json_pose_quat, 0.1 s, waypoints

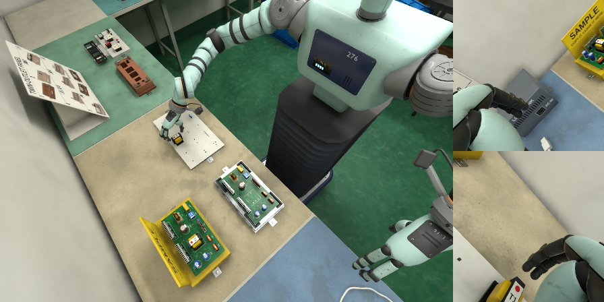R 547 -303 66, 4 0 -100, 100 1 4, 49, tips 13 9 105, 18 70 105, 3 70 105. L 442 346 346, 0 0 -100, -100 0 0, 81, tips 13 10 103, 18 -89 104, 3 -90 105. Base. Camera 645 225 767, -26 -41 -87, -78 62 -7
{"right": {"position": [0.547, -0.303, 0.066], "rotation": [0.015, 0.704, 0.710, 0.014], "gripper": 0.049, "thumb": [0.013, 0.009, 0.105], "index": [0.018, 0.070, 0.105], "middle": [0.003, 0.070, 0.105]}, "left": {"position": [0.442, 0.346, 0.346], "rotation": [0.001, 0.707, -0.707, -0.001], "gripper": 0.081, "thumb": [0.013, 0.010, 0.103], "index": [0.018, -0.089, 0.104], "middle": [0.003, -0.090, 0.105]}, "base": [0.000, 0.000, 0.000]}

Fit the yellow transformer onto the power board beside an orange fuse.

{"right": {"position": [0.547, -0.305, 0.055], "rotation": [0.015, 0.702, 0.712, 0.015], "gripper": 0.040, "thumb": [0.013, 0.014, 0.105], "index": [0.018, 0.065, 0.105], "middle": [0.004, 0.065, 0.105]}, "left": {"rotation": [0.000, 0.707, -0.707, -0.001]}}
